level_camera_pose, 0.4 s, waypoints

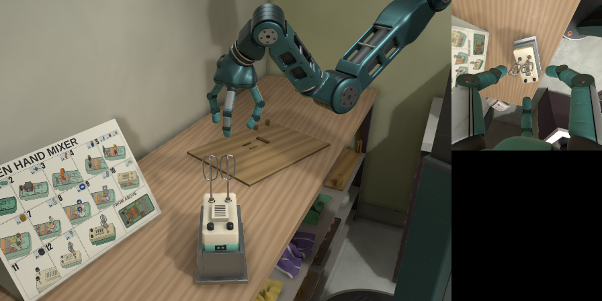R 9 374 890, -9 100 -3, 74 5 -67, 76, tips 0 -47 153, 40 23 152, -40 23 152. Base. Camera 702, -1 45 89, 100 1 0
R502594472491600497574505433076t500500500i500500500m500500500 B500500500

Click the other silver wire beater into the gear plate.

R504588474486599498576509436080t500498500i502502500m498502500
